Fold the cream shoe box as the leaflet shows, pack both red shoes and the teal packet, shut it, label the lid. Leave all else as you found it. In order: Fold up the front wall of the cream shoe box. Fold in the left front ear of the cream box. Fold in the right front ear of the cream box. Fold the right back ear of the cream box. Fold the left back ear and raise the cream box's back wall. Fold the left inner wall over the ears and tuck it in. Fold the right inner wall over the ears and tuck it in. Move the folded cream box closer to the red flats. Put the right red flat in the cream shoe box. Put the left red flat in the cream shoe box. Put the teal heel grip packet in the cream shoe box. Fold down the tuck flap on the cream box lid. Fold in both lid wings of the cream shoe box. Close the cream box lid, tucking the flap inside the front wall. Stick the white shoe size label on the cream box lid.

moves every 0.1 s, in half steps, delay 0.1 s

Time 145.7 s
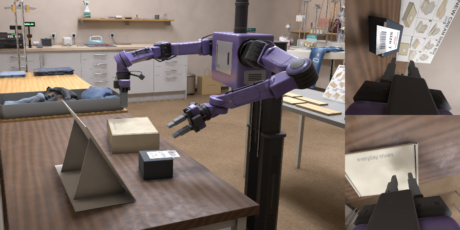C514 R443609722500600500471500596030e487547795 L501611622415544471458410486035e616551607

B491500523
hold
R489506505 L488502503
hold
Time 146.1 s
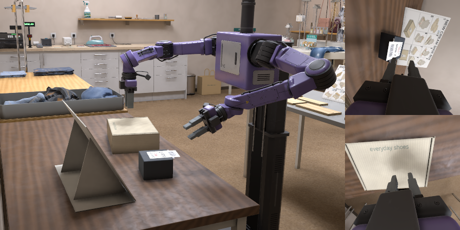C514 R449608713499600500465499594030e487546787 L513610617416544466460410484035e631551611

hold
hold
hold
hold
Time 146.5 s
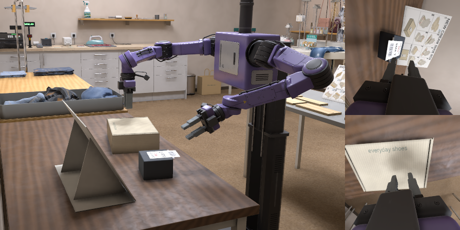C514 R448608714499600500466500594030e487546788 L512610617417544467459410484035e630551610

hold
R486502531500506500500 L493538503499498503510
R479500561500512500500 L493574499496498506500e373444452
R470500585499518498500 L488592494e327430450
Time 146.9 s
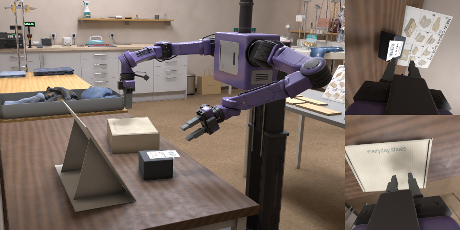C514 R447608715499600500466500594030e487546789 L512612618417544466460410483037e628550610

R466504587499518498500 L480586494
R475504563499514498500 L471562494
R487500533 L464540491
L464518486
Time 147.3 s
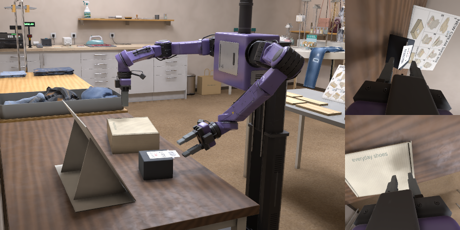C514 R442609729500600499476501597030e487546800 L508627617416541465462409485045e600541603

L465504483
L472496489
L481492493500500500460
L490492498500500500460
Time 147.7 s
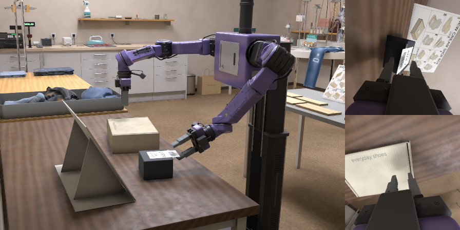C514 R442609729500600500477500597030e487546800 L502628614416541465462409485045e592540604

L497492499500500500460
L496490495
L498498496
L499490498
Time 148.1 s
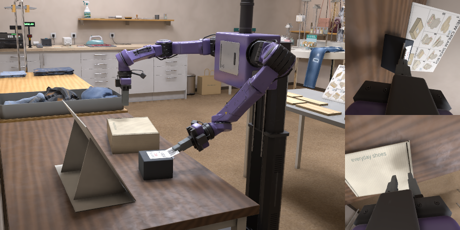C514 R442608730500600500477500597030e487546800 L502627614416541465462409485000e592539604

L503478501
L511454504499500503500
L519432507e592508502
L528416511496500506500e635534508
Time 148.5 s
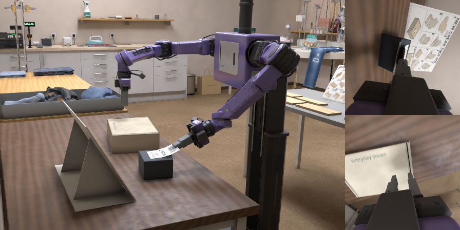C514 R442609729500600500477500597030e487546800 L502624614416541465462409485000e596538603

L534410515497500508500e670572531
L538416519496500511500e669594552
L534426524e636584557
L508450540e543530519
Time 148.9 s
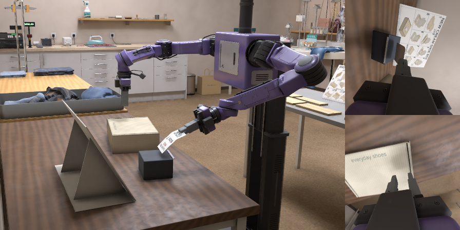C514 R442609729500600500477500597030e487546800 L509608617414536464466407486000e622548607

L483476557e432456470
L461494572498500501500e336398441
L449500582e291386452
L443500594e283412482
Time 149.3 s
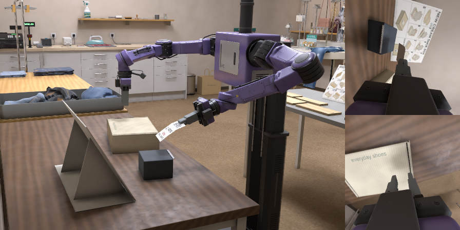C514 R442609729500600500477500597030e487545800 L506603626414535464468406487000e618545606

L437500613501502502500e283450516
L434500625
L429500634
L427500635
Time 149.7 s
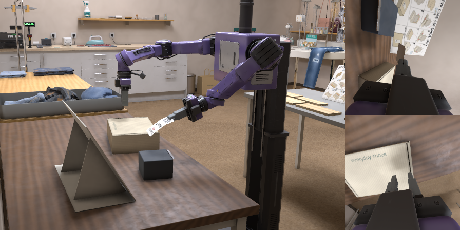C514 R442608729500600500477500597030e487545800 L495603645413534464468406487000e581533606

L425500636
L426500633
L429498634500502500500
L428500632e404528600
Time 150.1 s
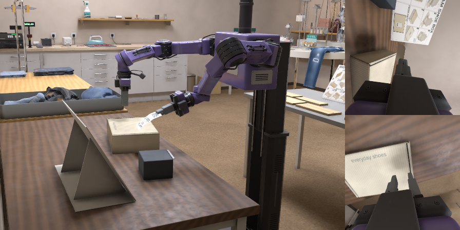C514 R442609729500600500477500597030e487545800 L484603665413534464468406488000e553534621

L428500632
L427504630502502499500
L427510630
L430516627500504500500
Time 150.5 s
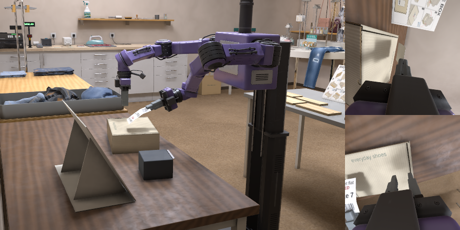C514 R442609729500600500477500597030e487545800 L472603687413534464468406487000e537539639

L438522612500504500500
L451524588
L470518552
L484510523
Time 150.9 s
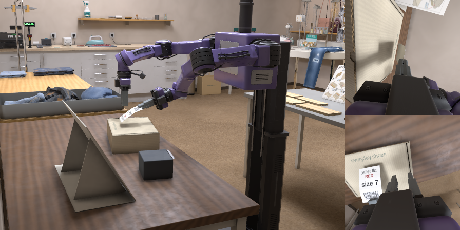C514 R442609730500600500477500597030e487545800 L461607707413534465468406488000e530546657

hold
L499500498
hold
R500502496 L500502500
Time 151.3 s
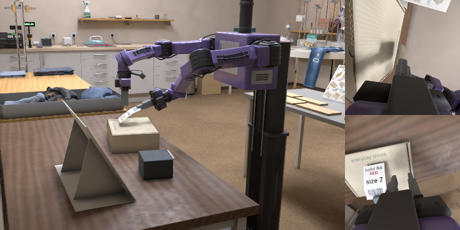C514 R442609729500600500477500597030e487545800 L459608710413534466468406488000e529547660

R501506475e499510476 L499520498
R503510450e499512452 L499540498e503534505
R505516422e498516423 L505552497500498500500
R504522407e502514408 L513554500
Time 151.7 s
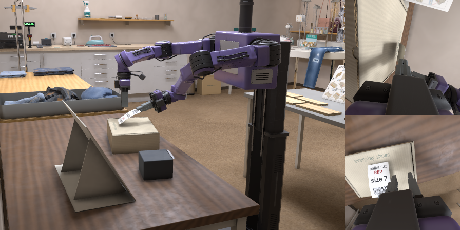C514 R442610725500600500477500597030e487546797 L459612710413534466468406488000e529549660

R504532403e509520398 L517548503499500503500
R506542411 L518546505500500504500
R506552439 L512538503498500505500
R507560468 L508532503498500505500
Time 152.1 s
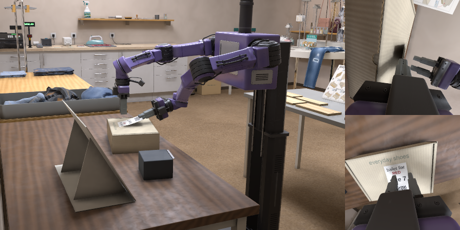C514 R443614710501600500477500597030e488550780 L461620711412533465469406488000e530555663

R503560492 L503520501
R503558501
R501544502
R500534500 L500500500500500500514
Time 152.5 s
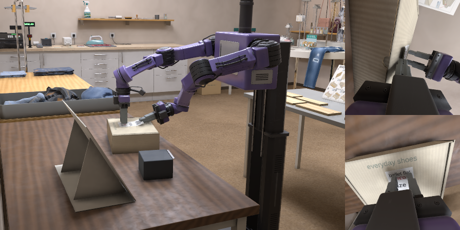C514 R444625707500600500477500597030e490554775 L462624711412531465471405489000e530558665

L500498500
L503494501
L517494507
L528488513
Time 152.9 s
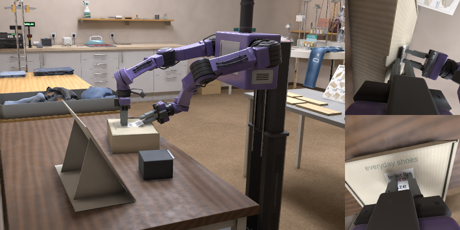C514 R444627707499600500477500597031e490555774 L462623711411531465472405489014e530558665

L542486518
L546482513
L540470485
R500512500 L528458451
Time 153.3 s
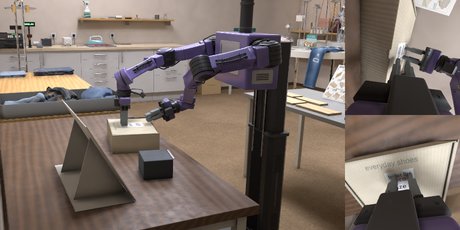C514 R444627707499600500477500597031e490555774 L469621714411531465472405489014e529555666

R505496502e497506508 L519450411502500495500
R515478504 L518450385504500489500
R537476509 L521454368506498484500e551446358
R555480513 L524456366507498483500
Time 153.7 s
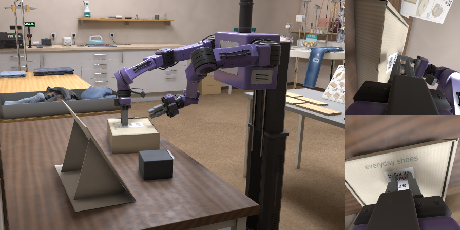C514 R444627707500600500477500597030e490555776 L473613702412533466469406488014e531546653

R553508514 L527462363508498480500
R533528509 L525464364508500480540
R512532503 L522468361509500478540
L522470365509500478540
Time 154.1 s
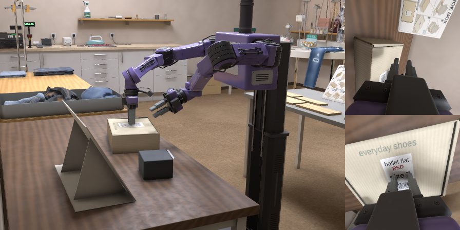C514 R452627709500600500477500597030e488554783 L478606676417546468457411483037e545538628

R507494501 L518472380508500480540
R518478505 L516478404506500486532e604490439
R540474510e494486529 L508486438e568498465
R556482515e496490538 Le533502486
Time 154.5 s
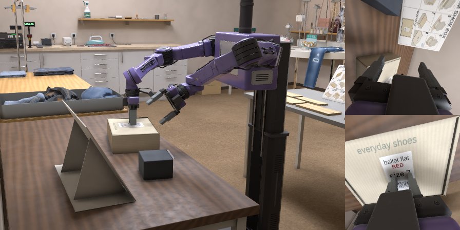C514 R454625709500600500477500597030e488554784 L481601656423556470448417479094e566533612

R549510514e499504529 L502498495499498498500
R529530510e502514513
R511532504
R502516499
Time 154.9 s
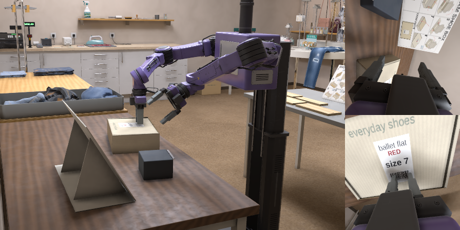C514 R462627711500600500477500597030e488554789 L482601654424557470447418479094e569533610

R502476499
R500438504502500499540
R500402531500500500540e492452544
R501386562500500500540e495446573
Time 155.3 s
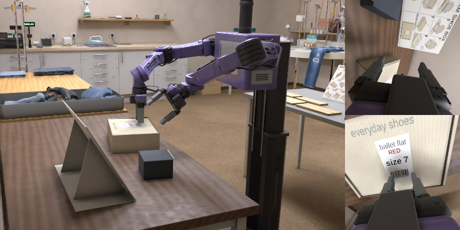C514 R462622711500600500477500597063e487552789 L481601654424557470447418479094e569533610

R504394596499500498523e503452603
R503406616e512452612 Le500500500
R503426612e518462607
R503442594e522470587
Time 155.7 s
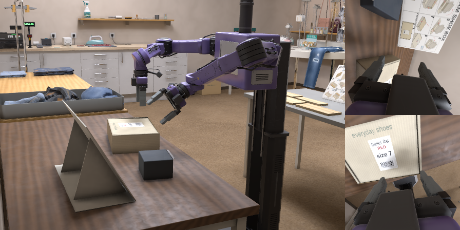C514 R462606724500600499477501597094e487543804 L482601654424557470447418479094e569533610

R504466558
hold
R500496509
hold
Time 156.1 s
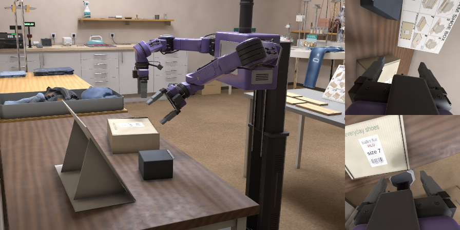C514 R463598737500600499477501597094e490539816 L482601654424557470447418479094e569533610

hold
hold
hold
hold
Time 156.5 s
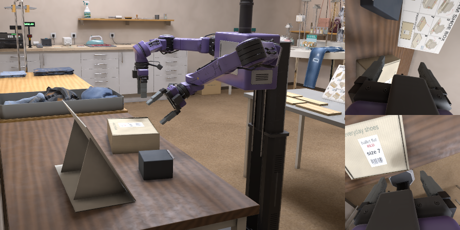C514 R462598737500600500477500597094e490539816 L481601654424557470447418479094e569533610

hold
hold
hold
hold
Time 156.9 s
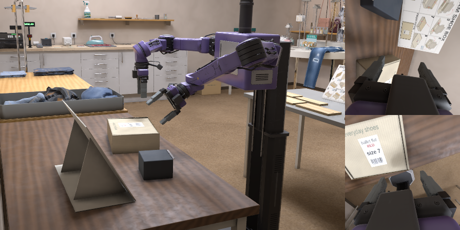C514 R462598737500600500477500597094e490539816 L481601654424557470447418479094e569533610

done
